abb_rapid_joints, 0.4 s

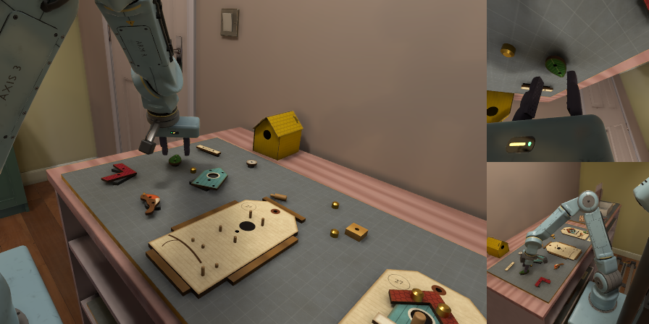R joints 34 27 63 121 -40 35 -13, 488 147 51, 23 25 -94, -76 65 -1, 40. Torso joints 349. Base. Camera 132 -457 332, 65 64 -40, 72 -69 7
MoveAbsJ [34.4,27.1,62.6,121.0,-40.0,35.4,-12.5], vmax, fine, tool0;
g_MoveTo 40.0;
Set_torso [349.3];
Set_base [0.0,0.0,0.0];

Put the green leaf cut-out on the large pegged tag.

MoveAbsJ [33.7,27.9,62.0,120.8,-40.4,35.9,-13.0], vmax, fine, tool0;
Set_base [0.0,-0.1,0.0];
